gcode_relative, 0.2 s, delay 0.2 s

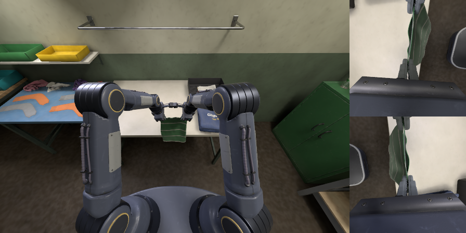R 588 -54 976, 27 23 -93, 96 2 28, 3. L 587 71 977, 28 -22 -93, -96 -2 -29, 3. Base. Head 0 49. Camera 52 0 1605, 66 0 -75, 0 -100 0

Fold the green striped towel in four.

T1 G91 G1 X23.3 Y0.5 Z-17.0 A-0.1 B-2.0 C0.0 S3.9
T2 G91 G1 X24.7 Y-0.5 Z-17.0 A0.0 B-1.5 C0.0 S3.8
